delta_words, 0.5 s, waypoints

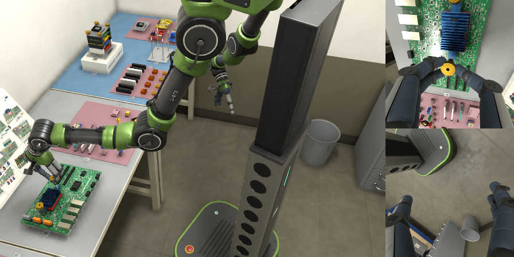R 191 1200 1394, 11 95 -30, -43 31 85, 126, tips 0 -75 146, 12 74 147, -12 74 147. L -486 1036 801, 16 99 -4, -95 16 27, 12, tips 0 15 144, 12 -14 146, -12 -14 146. Base. Camera 2000, 1 70 72, 100 -2 0

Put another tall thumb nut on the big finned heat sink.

R right 0i500500500m500500500 L right 1 down 5 tipaway 0 close 12t500478489i500520491m500519492 B500500500
